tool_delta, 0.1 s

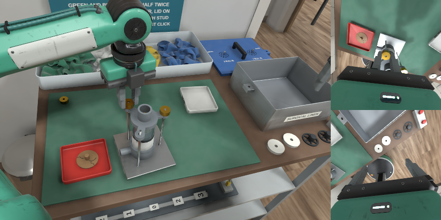R 471 331 436, 0 100 0, 99 0 -13, 110. L -42 413 419, 1 100 0, 86 0 50, 23. Base. Camera 591, 8 72 69, 99 -12 0

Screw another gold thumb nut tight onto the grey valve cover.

R500500500500500500500 L500500501499500555490 B500500500
